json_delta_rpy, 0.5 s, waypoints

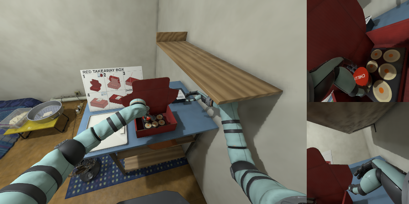R 570 -317 984, 28 86 -42, 95 -31 0, 26, tips 13 20 105, 18 58 106, 4 58 105. L 560 -64 864, -1 0 -100, -93 37 1, 47, tips 13 -11 104, 17 -71 105, 3 -70 105. Base. Head -11 36. Camera 139 -18 1386, 72 -15 -68, -19 -98 2

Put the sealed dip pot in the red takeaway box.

{"right": {"position": {"x": 0.0, "y": -0.4, "z": -0.1}, "rotation": {"roll": 0.1, "pitch": 0.0, "yaw": 0.0}, "grip": 0.31}, "left": {"position": {"x": -0.3, "y": 0.2, "z": -12.5}, "rotation": {"roll": -0.2, "pitch": -0.1, "yaw": -0.1}, "grip": 0.40, "thumb": {"thumb_x": 0.8, "thumb_y": -13.6, "thumb_z": -1.9}, "index": {"index_x": 0.3, "index_y": 7.6, "index_z": 0.3}, "middle": {"middle_x": 0.2, "middle_y": 4.3, "middle_z": -0.8}}, "base": {"forward": -0.1, "left": 0.2, "turn_left": 0.0}}
